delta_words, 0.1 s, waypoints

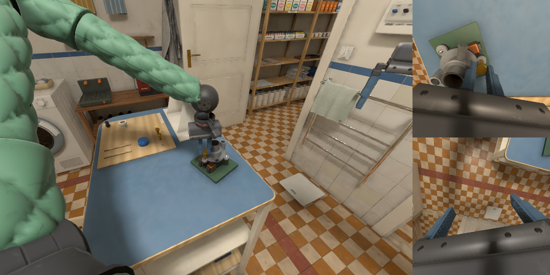R 404 157 312, 0 100 0, -77 0 64, 110. L -7 407 474, 0 100 0, -98 0 -20, 20. Base. Head 26 36. Camera 1372, 0 59 81, 100 0 0

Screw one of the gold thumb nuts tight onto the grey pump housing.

R right 1 tipaway 0 L right 1 cw 15 close 8 B500500500 E503500
